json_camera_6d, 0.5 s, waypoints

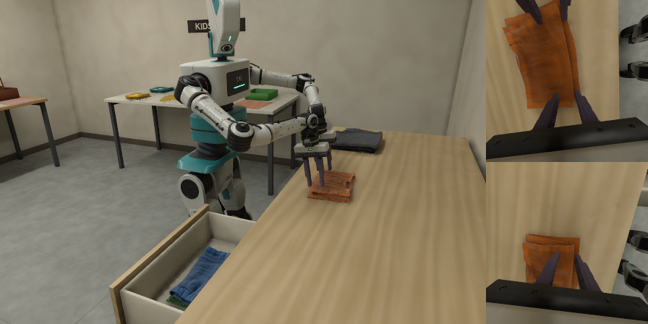R 296 86 1377, 18 94 29, -89 3 46, 40. L 365 25 1530, 19 94 29, -89 3 46, 40. Base. Camera 1436, -3 -93 -36
{"right": {"position": [0.296, 0.086, 1.377], "rotation": [-0.426, 0.338, -0.839, -0.886, 0.031, 0.462], "gripper": 0.040}, "left": {"position": [0.365, 0.025, 1.530], "rotation": [-0.418, 0.346, -0.840, -0.889, 0.033, 0.456], "gripper": 0.040}, "base": [0.000, 0.000, 0.000]}

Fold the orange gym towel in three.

{"right": {"position": [0.300, 0.109, 1.384], "rotation": [-0.426, 0.339, -0.839, -0.885, 0.034, 0.463], "gripper": 0.040}, "left": {"position": [0.369, 0.048, 1.537], "rotation": [-0.419, 0.345, -0.840, -0.889, 0.035, 0.457], "gripper": 0.040}, "base": [0.000, 0.000, 0.000]}
